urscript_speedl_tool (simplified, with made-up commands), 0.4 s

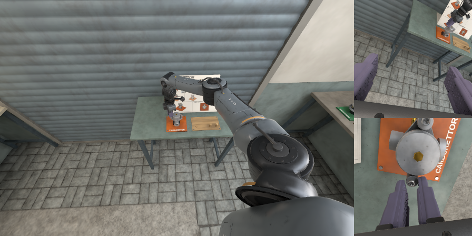R -48 733 607, -1 100 0, 42 0 -91, 17. L -453 363 -135, 12 53 84, 95 -30 4, 94. Base. Head -65 52. Camera 862, 0 79 62, 100 0 0

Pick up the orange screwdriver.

right: speedl(in_tool([0.064, 0.032, -0.028, 0.16, 0.04, -0.21]), a=5)
right: rq_move(103)
left: speedl(in_tool([0.000, 0.000, 0.000, 0.00, 0.00, 0.00]), a=5)
left: rq_move(0)
set_base([0.000, 0.000, 0.000])
set_head([0.00, 0.00])
